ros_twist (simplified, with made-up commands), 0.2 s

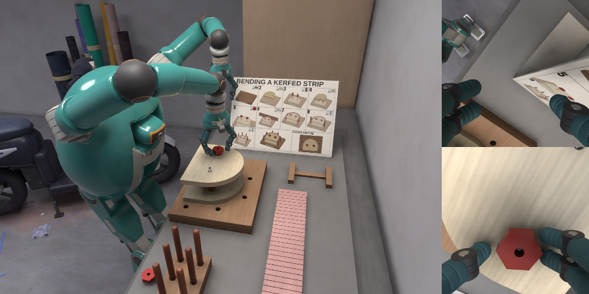R 399 34 160, 0 1 -100, -75 -66 -1, 44, tips 0 -31 145, 12 29 146, -12 30 147. L 299 291 225, 0 1 -100, 69 72 0, 62, tips 0 40 146, 12 -39 147, -12 -39 147. Base. Camera 815 -774 739, -38 76 -53, 91 42 -6

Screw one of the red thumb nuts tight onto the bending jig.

right_twist: {linear: {x: -0.002, y: -0.001, z: -0.001}, angular: {x: -0.02, y: -0.04, z: 2.10}}
right_gripper: {position: 0.044}
right_thumb: {thumb_x: 0.000, thumb_y: 0.000, thumb_z: 0.000}
right_index: {index_x: 0.000, index_y: 0.000, index_z: 0.000}
right_middle: {middle_x: 0.000, middle_y: 0.000, middle_z: 0.000}
left_twist: {linear: {x: 0.000, y: 0.000, z: 0.000}, angular: {x: 0.00, y: 0.00, z: 0.00}}
left_gripper: {position: 0.062}
left_thumb: {thumb_x: 0.000, thumb_y: 0.000, thumb_z: 0.000}
left_index: {index_x: 0.000, index_y: 0.000, index_z: 0.000}
left_middle: {middle_x: 0.000, middle_y: 0.000, middle_z: 0.000}
cmd_vel: {linear: {x: 0.000, y: 0.000}, angular: {z: 0.00}}
